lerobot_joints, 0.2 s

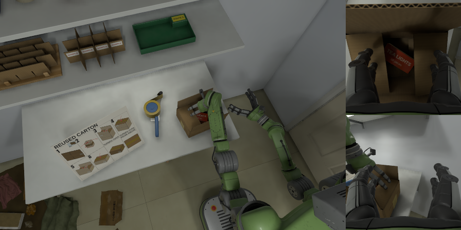R joints -4 -32 67 75 56 -33 54, 644 -73 233, 91 42 0, 42 -91 0, 126, tips 19 -74 146, 18 74 146, -18 74 147, -18 -74 147. L joints -8 30 58 19 33 -110 138, 704 120 122, 29 1 -96, 7 -100 1, 126, tips 19 74 147, 18 -74 147, -18 -72 148, -18 75 146. Torso joints 657. Base. Camera 181 475 1335, 40 -13 -91, -29 -96 1
{"right_j1.pos": -3.6, "right_j2.pos": -32.0, "right_j3.pos": 66.9, "right_j4.pos": 75.4, "right_j5.pos": 56.2, "right_j6.pos": -33.5, "right_j7.pos": 54.5, "right_grip.pos": 100, "right_thumb_x.pos": 18.6, "right_thumb_y.pos": -73.7, "right_thumb_z.pos": 146.2, "right_index_x.pos": 18.4, "right_index_y.pos": 74.3, "right_index_z.pos": 146.3, "right_middle_x.pos": -18.4, "right_middle_y.pos": 74.1, "right_middle_z.pos": 146.9, "right_ring_x.pos": -18.4, "right_ring_y.pos": -74.4, "right_ring_z.pos": 146.6, "left_j1.pos": -8.2, "left_j2.pos": 29.8, "left_j3.pos": 58.2, "left_j4.pos": 19.1, "left_j5.pos": 32.6, "left_j6.pos": -110.0, "left_j7.pos": 137.7, "left_grip.pos": 100, "left_thumb_x.pos": 18.6, "left_thumb_y.pos": 73.9, "left_thumb_z.pos": 146.5, "left_index_x.pos": 18.4, "left_index_y.pos": -73.9, "left_index_z.pos": 146.6, "left_middle_x.pos": -18.4, "left_middle_y.pos": -71.6, "left_middle_z.pos": 148.0, "left_ring_x.pos": -18.4, "left_ring_y.pos": 74.8, "left_ring_z.pos": 146.2, "t1.pos": 656.7, "forward.pos": 0.0, "left.pos": 0.0, "turn_left.pos": 0.0}

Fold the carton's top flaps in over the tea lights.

{"right_j1.pos": -8.7, "right_j2.pos": -35.4, "right_j3.pos": 67.4, "right_j4.pos": 77.0, "right_j5.pos": 51.1, "right_j6.pos": -26.5, "right_j7.pos": 55.4, "right_grip.pos": 100, "right_thumb_x.pos": 18.9, "right_thumb_y.pos": -74.2, "right_thumb_z.pos": 146.0, "right_index_x.pos": 18.4, "right_index_y.pos": 74.3, "right_index_z.pos": 146.3, "right_middle_x.pos": -18.4, "right_middle_y.pos": 74.0, "right_middle_z.pos": 146.9, "right_ring_x.pos": -18.4, "right_ring_y.pos": -74.4, "right_ring_z.pos": 146.0, "left_j1.pos": -8.4, "left_j2.pos": 29.7, "left_j3.pos": 57.6, "left_j4.pos": 19.3, "left_j5.pos": 31.5, "left_j6.pos": -109.3, "left_j7.pos": 137.5, "left_grip.pos": 100, "left_thumb_x.pos": 18.1, "left_thumb_y.pos": 73.7, "left_thumb_z.pos": 146.6, "left_index_x.pos": 18.4, "left_index_y.pos": -73.8, "left_index_z.pos": 146.6, "left_middle_x.pos": -18.4, "left_middle_y.pos": -72.6, "left_middle_z.pos": 147.0, "left_ring_x.pos": -18.4, "left_ring_y.pos": 72.2, "left_ring_z.pos": 147.6, "t1.pos": 656.4, "forward.pos": 0.0, "left.pos": 0.0, "turn_left.pos": 0.0}
